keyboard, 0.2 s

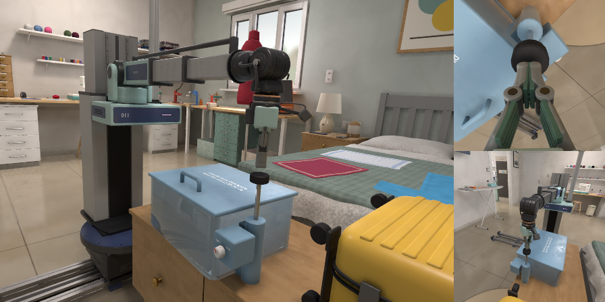R 93 153 662, 0 100 0, -4 0 -100, 0. Camera 475, 1 20 98, 100 -6 0

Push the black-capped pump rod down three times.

> r44 z40
